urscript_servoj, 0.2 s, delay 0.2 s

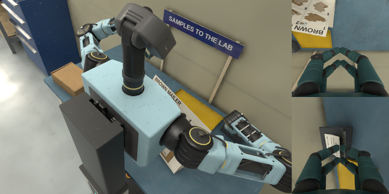R joints 78 59 -108 108 37 -52 -102, 548 -261 108, 57 -4 -82, -81 6 -58, 0, tips 18 -8 128, 19 5 128, -19 5 129, -19 -7 129. L joints 71 68 -44 131 88 -108 -33, 404 254 364, 27 0 -96, 0 100 0, 0, tips 19 6 130, 19 -7 131, -19 -6 130, -19 8 130. Torso joints 773. Base. Camera -234 -314 956, 50 45 -73, 71 -70 6
servoj([1.3698, 1.0221, -1.8778, 1.8775, 0.6410, -0.9059, -1.7808]) # right
rq_move(255) # right
set_thumb([0.018, -0.008, 0.128]) # right
set_index([0.019, 0.005, 0.128]) # right
set_middle([-0.019, 0.005, 0.129]) # right
set_ring([-0.019, -0.007, 0.129]) # right
servoj([1.2309, 1.1866, -0.7694, 2.2810, 1.5396, -1.8771, -0.5743]) # left
rq_move(255) # left
set_thumb([0.019, 0.006, 0.130]) # left
set_index([0.019, -0.007, 0.131]) # left
set_middle([-0.019, -0.006, 0.130]) # left
set_ring([-0.019, 0.008, 0.130]) # left
set_torso([0.773])
set_base([0.000, 0.000, 0.0000])

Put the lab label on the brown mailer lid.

servoj([1.4797, 1.0447, -1.8230, 1.8951, 0.8133, -0.9769, -1.9156]) # right
set_thumb([0.018, -0.004, 0.126]) # right
set_index([0.019, -0.002, 0.125]) # right
set_middle([-0.019, -0.003, 0.125]) # right
set_ring([-0.019, 0.004, 0.124]) # right
servoj([1.2308, 1.1852, -0.7704, 2.2789, 1.5382, -1.8771, -0.5753]) # left
set_thumb([0.019, 0.004, 0.130]) # left
set_index([0.019, -0.003, 0.129]) # left
set_middle([-0.019, -0.002, 0.129]) # left
set_ring([-0.019, 0.004, 0.129]) # left
